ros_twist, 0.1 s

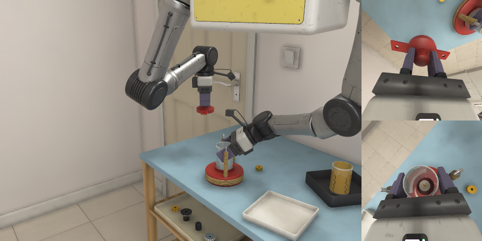R 167 234 100, -47 67 -57, 82 57 0, 66. L 276 401 223, 0 0 -100, -78 -62 0, 32. Base. Camera -713 -417 598, 68 65 -33, 69 -73 -3

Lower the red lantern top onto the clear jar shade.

right_twist: {linear: {x: 0.002, y: -0.006, z: 0.000}, angular: {x: 0.00, y: 0.00, z: 0.00}}
right_gripper: {position: 0.067}
left_twist: {linear: {x: 0.000, y: 0.000, z: 0.000}, angular: {x: 0.00, y: 0.00, z: 0.00}}
left_gripper: {position: 0.024}
cmd_vel: {linear: {x: 0.000, y: 0.000}, angular: {z: 0.00}}
